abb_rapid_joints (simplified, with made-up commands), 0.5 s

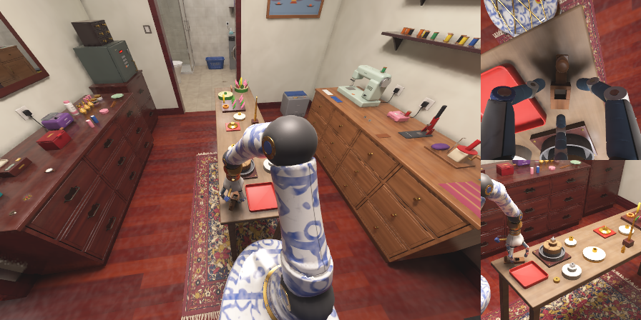R joints -15 29 11 115 -7 38 -14, 415 171 841, 0 0 -100, 72 70 0, 71, tips 0 -37 146, 32 18 146, -50 29 147. Torso joints 478. Base. Head -1 46. Camera -12 150 1508, 71 -1 -70, -2 -100 0
MoveAbsJ [-15.2,28.9,11.0,114.9,-7.4,38.0,-13.5], v10, fine, tool0;
g_MoveTo 71.2;
Set_thumb [0.0,-36.6,146.4];
Set_index [31.8,18.2,146.5];
Set_middle [-49.9,28.9,146.8];
Set_torso [478.4];
Set_base [0.0,0.0,0.0];
Set_head [-1.1,46.0];

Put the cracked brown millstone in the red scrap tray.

MoveAbsJ [-3.9,31.3,20.1,97.1,-11.4,55.1,-55.2], v200, fine, tool0;
g_MoveTo 60.7;
Set_thumb [0.0,-36.7,146.3];
Set_index [31.9,18.1,146.4];
Set_middle [-38.5,21.9,146.8];
Set_base [-0.1,0.0,0.0];
